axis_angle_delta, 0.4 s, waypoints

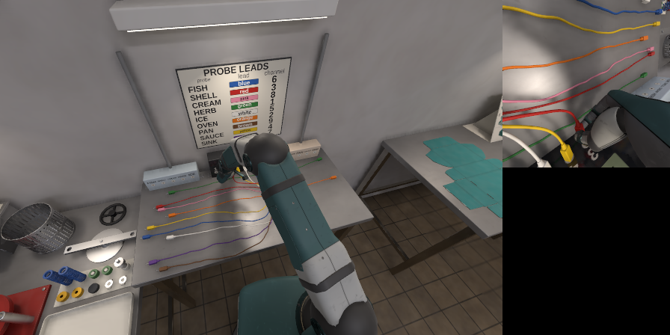R 658 266 894, 68 -32 -66, -23 76 -60, 1, tips 16 36 124, 16 58 126, 7 45 62. Base. Head 0 48. Camera 19 173 1661, 67 -1 -74, -1 -100 0

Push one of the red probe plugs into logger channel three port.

position: 0.6 0.4 0.2; rotation: 0.87 -0.42 -0.25 0.3; gripper: 0.0; thumb: 0.2 1.6 -0.5; index: 0.2 -1.5 -0.6; middle: 0.0 0.0 0.0
base: 0.0 0.0 0.0
head: 0.0 -0.1
